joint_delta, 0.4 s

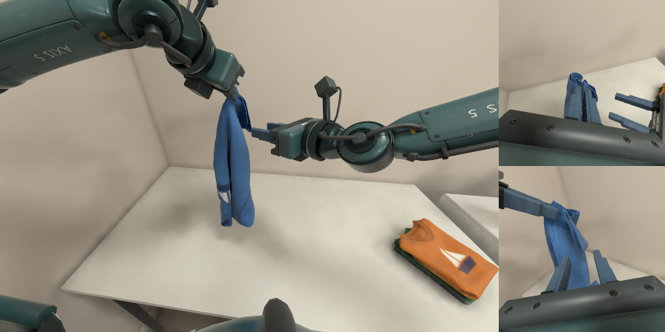R joints 141 27 -134 124 -11 -30 -37, 484 29 1286, 66 73 -18, 74 -67 0, 40. L joints 122 43 -85 114 -105 76 47, 501 107 1361, 80 -20 -57, -38 -90 -21, 4. Torso joints 495. Base. Head 8 35. Camera 116 12 1440, 81 11 -57, 14 -99 0

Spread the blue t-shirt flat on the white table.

R472465514464502490501497 L500499500500500501501497 B500500500
